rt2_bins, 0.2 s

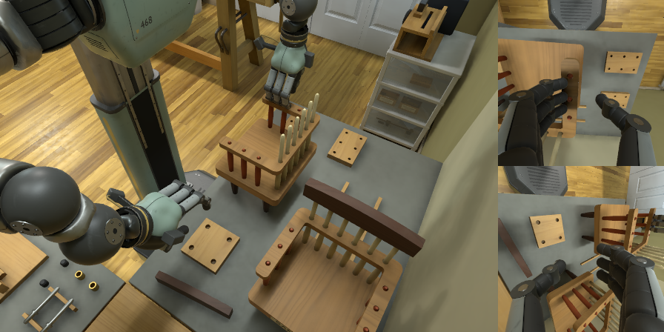R 426 -319 261, 0 64 -77, 0 77 64, 46, tips 0 -32 145, 23 32 146, 0 32 146, -23 31 146. L 417 89 265, 0 -4 -100, 4 100 -4, 42, tips 0 32 145, 23 -28 145, 0 -28 145, -23 -28 145. Base. Camera 694 -523 823, -33 52 -79, 84 54 0

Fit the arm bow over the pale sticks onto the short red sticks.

0 128 124 120 118 128 130 178 128 132 128 128 124 128 128 125 128 128 125 128 128 127 133 128 128 128 160 128 128 128 128 127 128 128 128 128 128 128 128 128 128 128
